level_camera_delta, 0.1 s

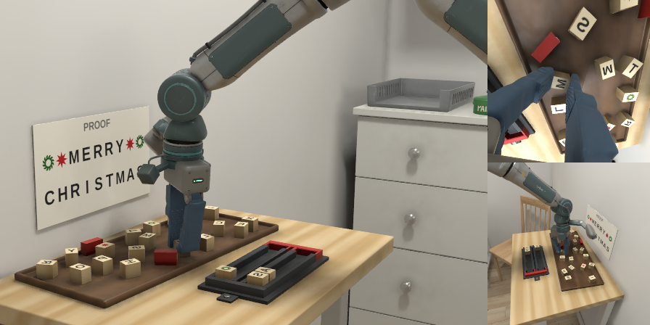R -103 367 1150, -5 99 9, -49 -11 87, 24. Camera 394, 0 20 98, 100 -1 0

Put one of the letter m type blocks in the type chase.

R500491500500500500491
